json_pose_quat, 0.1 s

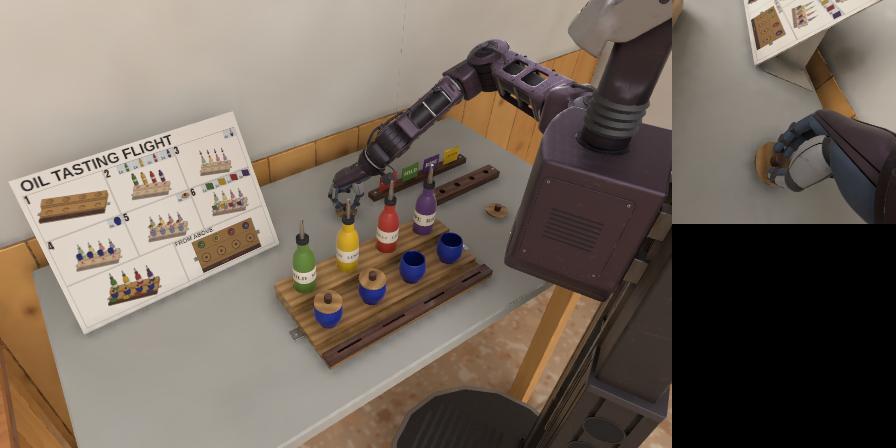R 509 -117 24, 0 0 -100, 90 44 0, 18, tips 12 24 105, 20 54 105, 5 55 105, -8 34 55, -18 33 50. Base. Camera 62 672 766, 39 -64 -66, -86 -52 0
{"arm": {"position": [0.509, -0.117, 0.024], "rotation": [0.001, -0.529, -0.848, 0.000], "gripper": 0.018, "thumb": [0.012, 0.024, 0.105], "index": [0.020, 0.054, 0.105], "middle": [0.005, 0.055, 0.105], "ring": [-0.008, 0.034, 0.055], "little": [-0.018, 0.033, 0.050]}, "base": [0.000, 0.000, 0.000]}

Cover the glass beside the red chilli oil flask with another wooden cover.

{"arm": {"gripper": 0.011, "thumb": [0.012, 0.028, 0.105], "index": [0.020, 0.049, 0.105], "middle": [0.005, 0.050, 0.105], "ring": [-0.009, 0.034, 0.055], "little": [-0.018, 0.033, 0.049]}}
